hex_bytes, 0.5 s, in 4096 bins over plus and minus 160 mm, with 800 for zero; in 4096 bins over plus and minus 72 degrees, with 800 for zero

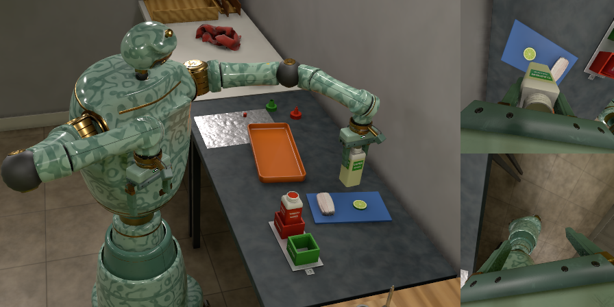R -175 928 1105, -1 100 0, -62 -1 -79, 110. L 435 1029 1448, 1 100 0, -94 0 -35, 53. Base. Camera 2053, 2 57 82, 100 -4 0

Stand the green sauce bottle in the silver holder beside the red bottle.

800800800800800800000C2CC0C8097FE80183A8E4800800800
